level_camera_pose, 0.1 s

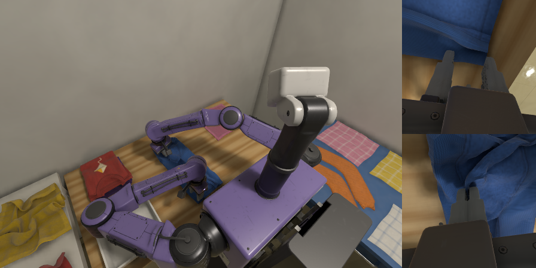R -178 815 619, 8 99 15, 68 -16 72, 3. L -12 817 393, 0 100 -1, 66 -1 -75, 38. Base. Camera 865, 1 73 68, 100 -1 0
R455704405508599515568484572003 L497704348500600499566499425038 B500500500

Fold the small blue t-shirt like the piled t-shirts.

R453705403507599516568484572018
